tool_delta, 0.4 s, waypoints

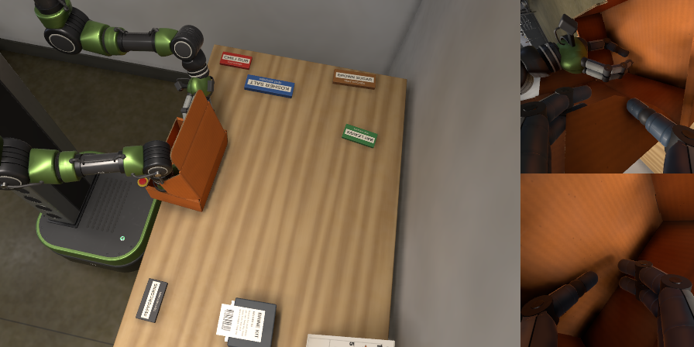R -176 1173 532, 48 79 37, 62 -61 50, 23, tips 0 -19 144, 12 21 147, -12 21 147. L -155 1047 640, -6 54 -84, 48 75 45, 41, tips 0 31 144, 12 -26 145, -12 -28 146. Base. Camera 1200, 2 91 42, 100 -2 0

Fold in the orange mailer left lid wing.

R504488507501501501533t500467504i500500500m500500500 L549517447501499522501t500501501i500494501m500497501 B500500500
